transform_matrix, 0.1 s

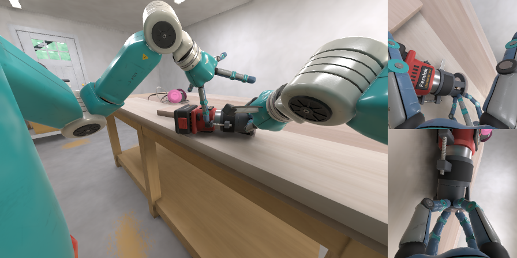R 501 206 1010, 68 60 -43, 68 -29 67, 18, tips 0 -14 121, 11 0 124, 0 17 122, -13 0 123. L 486 319 1078, 83 -4 -56, 55 16 82, 126, tips 0 105 99, 104 0 100, 0 -102 102, -104 0 100. Camera 141 67 1109, 65 68 -35, 72 -69 0
right matrix: -0.277 0.682 0.677 0.501 0.747 -0.290 0.598 0.206 0.604 0.671 -0.429 1.010; gripper: 0.018; thumb: 0.000 -0.014 0.121; index: 0.011 0.000 0.124; middle: 0.000 0.017 0.122; ring: -0.013 0.000 0.123
left matrix: -0.060 0.553 0.831 0.486 0.986 0.164 -0.037 0.319 -0.157 0.817 -0.555 1.078; gripper: 0.126; thumb: 0.000 0.105 0.099; index: 0.104 0.000 0.100; middle: 0.000 -0.102 0.102; ring: -0.104 0.000 0.100

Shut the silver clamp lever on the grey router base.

right matrix: -0.283 0.687 0.670 0.501 0.746 -0.281 0.603 0.206 0.603 0.670 -0.433 1.008; gripper: 0.003; thumb: 0.001 0.006 0.109; index: -0.029 0.001 0.086; middle: 0.003 -0.018 0.094; ring: 0.022 0.001 0.091
left matrix: -0.052 0.555 0.830 0.487 0.986 0.159 -0.045 0.317 -0.157 0.816 -0.556 1.060; index: 0.105 0.000 0.099; middle: 0.000 -0.105 0.098; ring: -0.105 0.000 0.099
